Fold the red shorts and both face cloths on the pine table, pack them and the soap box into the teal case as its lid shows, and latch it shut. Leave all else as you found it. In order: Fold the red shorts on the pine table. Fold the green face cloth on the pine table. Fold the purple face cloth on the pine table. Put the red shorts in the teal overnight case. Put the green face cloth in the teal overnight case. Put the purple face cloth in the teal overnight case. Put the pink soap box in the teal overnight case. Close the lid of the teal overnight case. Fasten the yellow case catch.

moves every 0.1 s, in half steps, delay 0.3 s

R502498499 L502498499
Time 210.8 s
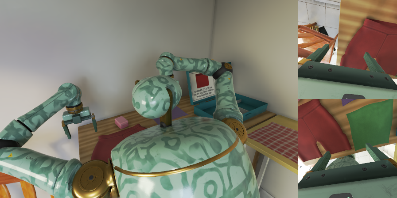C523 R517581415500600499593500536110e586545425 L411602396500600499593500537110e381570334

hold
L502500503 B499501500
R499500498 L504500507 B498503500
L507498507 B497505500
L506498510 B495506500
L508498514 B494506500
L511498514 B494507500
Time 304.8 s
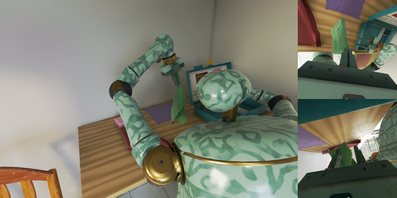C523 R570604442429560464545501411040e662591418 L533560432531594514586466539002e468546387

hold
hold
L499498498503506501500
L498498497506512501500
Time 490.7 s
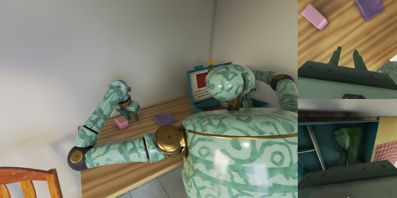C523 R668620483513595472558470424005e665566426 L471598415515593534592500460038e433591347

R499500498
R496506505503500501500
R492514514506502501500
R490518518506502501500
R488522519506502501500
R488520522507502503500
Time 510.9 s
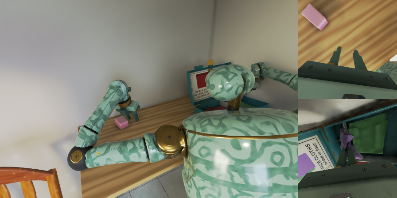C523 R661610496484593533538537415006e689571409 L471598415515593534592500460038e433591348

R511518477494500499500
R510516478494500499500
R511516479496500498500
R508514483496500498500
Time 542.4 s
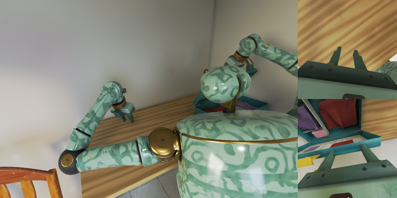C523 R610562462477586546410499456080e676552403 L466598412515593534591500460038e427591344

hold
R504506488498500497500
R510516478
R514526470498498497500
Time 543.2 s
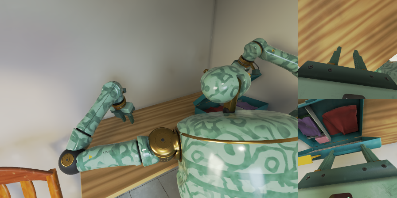C523 R614569454478587543410499456080e682555399 L466598412515593534591500460038e427591344

R517552466492500495500
R515554467492500495500
R514556470492498495500
R514558473492498495500
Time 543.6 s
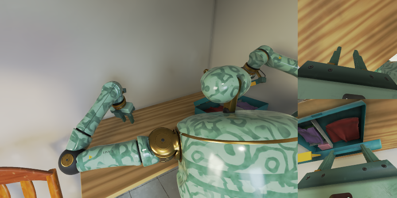C523 R618578446479589541410499456080e688561394 L466598412515593534591500460038e427591344

R511556477493498497500
R509554480493498497500
R508552483493498497500
R506546487493498497500
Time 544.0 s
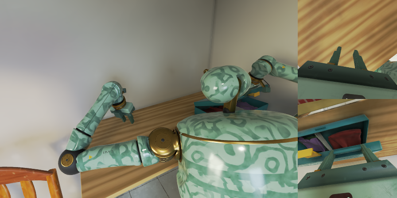C523 R621590439482591537410500456080e692567390 L466598412515593534591500460038e427591344

R505540490494498499500
R504538491
R504536491496498500500
R503530493
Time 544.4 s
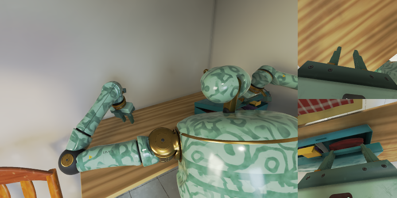C523 R623602435484592535410501456080e695572388 L466598412515593534591500460038e427591344

R501526494494498499500
R501520494
R501518497
R501514497
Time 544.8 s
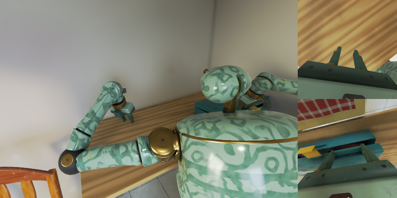C523 R624609434485593533410501456080e696576386 L466598412515593534591500460038e427591344

R501510497497498499500
hold
hold
hold
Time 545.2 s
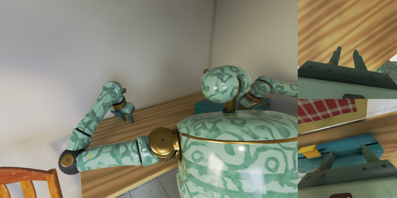C523 R624614433485593532410501456080e697577386 L466598412515593534591500460038e427591344

R501502497
R501506497
R501506497
R499506498
hold
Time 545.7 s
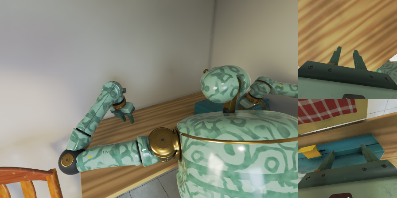C523 R624615433485594532410501456080e697577386 L466598412515593534591500460038e427591344

hold
R501504497498498501510e500492496
R501500497498498501518e498492497
R499494498
R501492497
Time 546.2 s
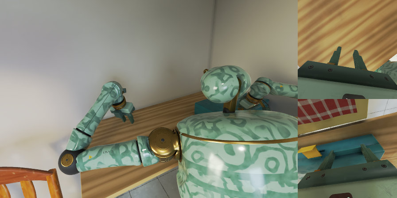C523 R624615433485594531410500456085e697578386 L466598412515593534591500460038e427591344

R503484493
R506474491499500498491
R510466489496500498500
R516466488496500498475
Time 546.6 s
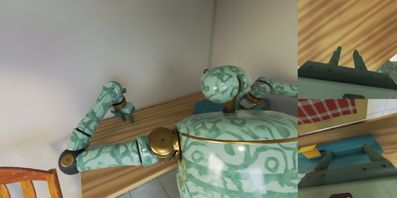C523 R624615433485594531410500456098e697577386 L466598412515593534591500460038e427591344

R528474492
R541484498500500500460
R547492504
R549494507500500500460
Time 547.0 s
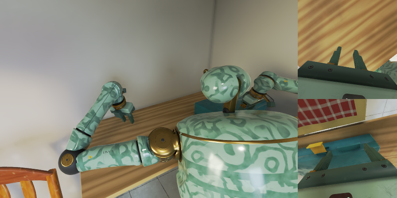C523 R627608431486595529410500455098e697575384 L466598412515593534591500460038e427591344

R548496510499500498483
R548498510499500498481
R547502508502500499500
R546506510503500501489
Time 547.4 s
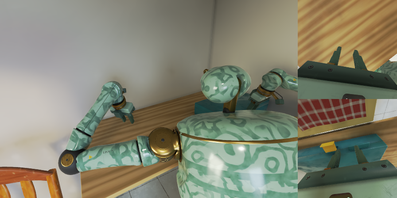C523 R638606432485595529411500455040e700578376 L466598412515593534591500460038e427591344

R540510508
R537514508502502499486
R533516508
R528514507
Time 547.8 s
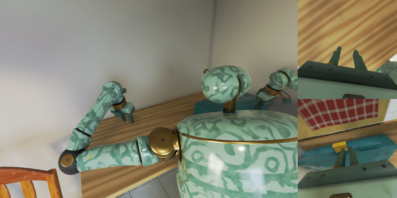C523 R648607434485594530411500455013e702581370 L466598412515593534591500460038e427591344

R515508502
R504502500
hold
hold
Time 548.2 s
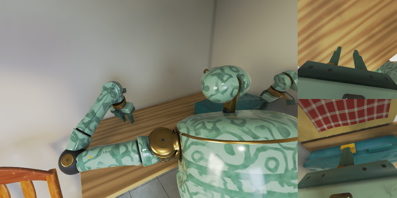C523 R654610436485594530410500456000e703584366 L466598412515593534591500460038e427591344

hold
hold
R499500498
hold
hold
R500500500
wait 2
R498506501
R498514504
R496518505
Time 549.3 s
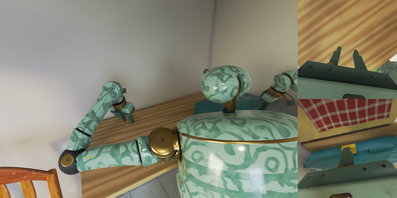C523 R654611436485594530410500456000e703584365 L466598412515593534591500460038e427591344

R498516504501500502500
R498514501505500504500
R500514500510500505500
R500514500513500506500
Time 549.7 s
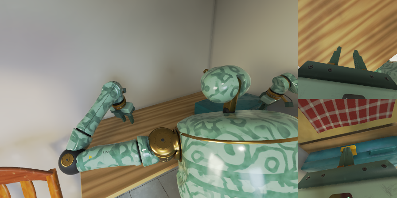C523 R654613437485594530410500456000e703584366 L466598412515593534591500460038e427591344

R500516500513500506500
R498516501513500506500
R498516504513500506500
R496514505511500507500
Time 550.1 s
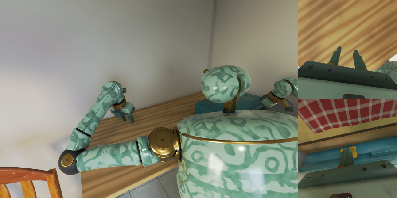C523 R653617437482591537410500456000e704587361 L466598412515593534591500460038e427591344

R496514505511498507500
R495514508513498506500
R496512509513500506500
R494510509511500507500
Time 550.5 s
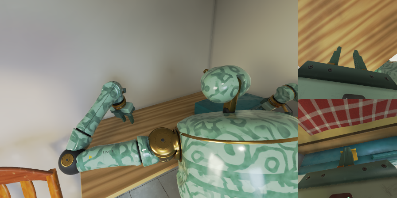C523 R653620438478587544410500456000e704589355 L466598412515593534591500460038e427591344

R494508509510500505500e502510487
R495506508509500504500e501510490
R497504507508500505500e501508490
R496506509508500505500
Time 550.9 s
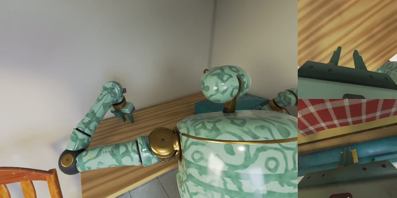C523 R652623440474581552411500455000e704590351 L466598412515593534591500460038e427591344

R496506509507500503500
hold
hold
hold
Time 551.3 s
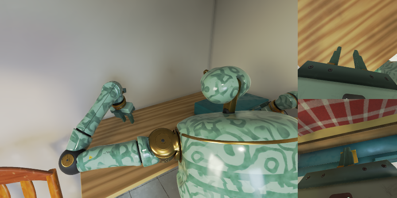C523 R651624442471576558411500455000e704592349 L466598412515593534591500460038e427591345

R503496493
R505486485497500499514
R505472481492500495500
R500466481487500494527
R493464481483500492500
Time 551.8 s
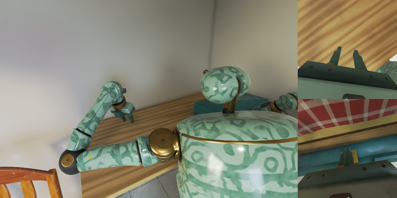C523 R651624441471576558411500455000e704592348 L466598412515593534591500460038e427592345

R487462480482500490523
R480464479482500490500
R474468481480500491520
R465472484483500492500
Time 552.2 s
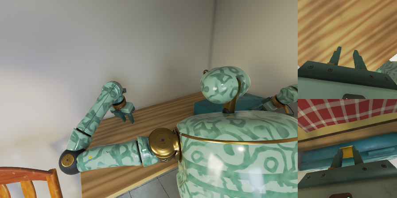C523 R651616437475582551411500455044e704591351 L466598412515593534591500460038e427591345

R458476486486500492515e494468560
R454482486487500494500e491466557
R453484489490500495509e488468557
R454490493491500496500
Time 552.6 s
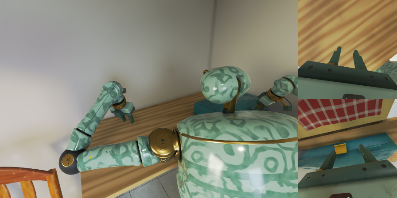C523 R644610433480590540410500455086e704586362 L466598412515593534591500460038e427591345

R455494495491500496503
R456498497
R461502501497500499500
R465510505e486480530 Le500502500
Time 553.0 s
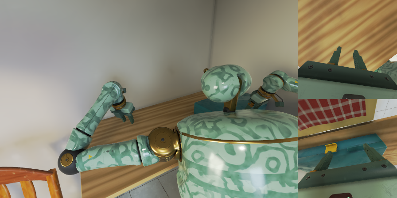C523 R635607431484593533410500456097e701579375 L466598412515593534591500460038e427590344

R471512506
R483506503
hold
hold
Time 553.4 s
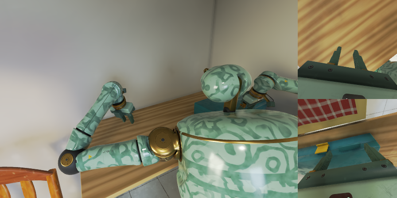C523 R627608432485594530410500456100e697575384 L466598412515593534591500460038e427591344

hold
R498506501
R499514503500498500496
R499518503
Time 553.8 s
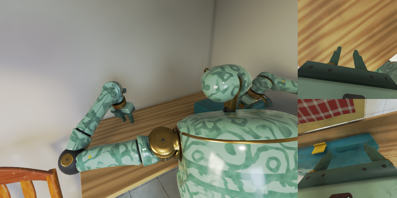C523 R625609432485594531410500456100e696574386 L466598412515593534591500460038e427591344

R499520506500500500496
R499518506
R498516504
R498508501
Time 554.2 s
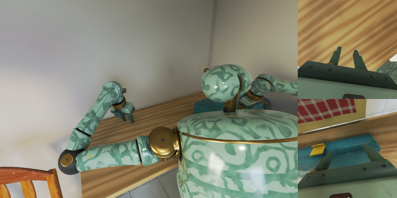C523 R624612433485594530411500455096e696575386 L466598412515593534591500460038e427591344

R500502500
hold
hold
R499498498500500500497
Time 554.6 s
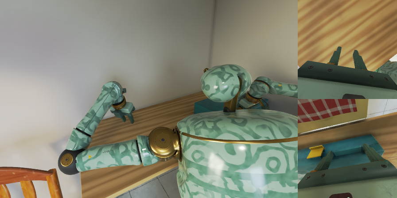C523 R624615434485594530411500455094e696577387 L466598412515593534591500460038e427591344

hold
R500500500500500500497
R502500499
R502498499500500500497
hold
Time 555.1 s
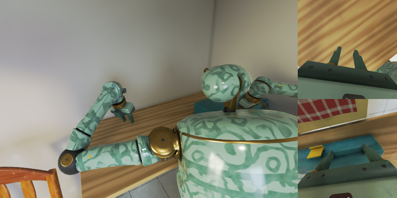C523 R624615434485594530411500455091e696577387 L466598412515593534591500460038e427591344

R499500498500500500497
R499500498
R500500500500500500497
R500498500
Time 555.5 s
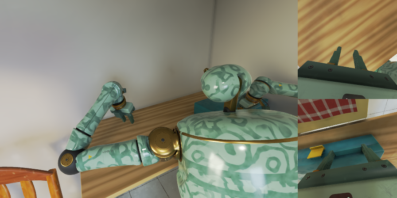C523 R624615434485594530411500455082e696577387 L466598412515593534591500460038e427591344

R500498500500500500497
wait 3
R500496500
R500492500
R500490500
R500490500
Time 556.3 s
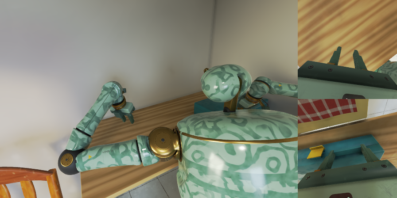C523 R624615434485594530410500455080e696577387 L466598412515593534591500460038e427591344

hold
hold
hold
R501498497503500501490
